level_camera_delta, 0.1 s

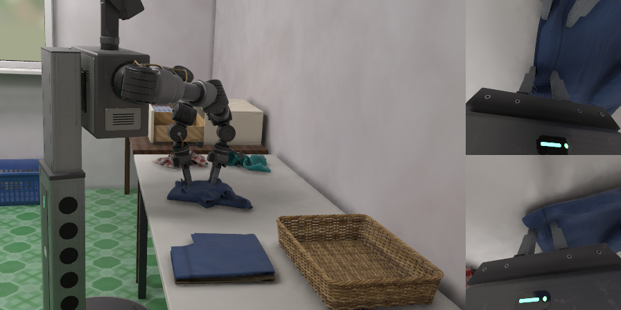R -45 648 2117, -21 97 -13, 28 -7 -96, 30. L -142 648 2090, 26 97 -1, 29 -9 -95, 31. Base. Camera 666, 1 24 97, 100 -6 0

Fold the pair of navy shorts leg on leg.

R501503497499500500494 L501502497499500500494 B500500500
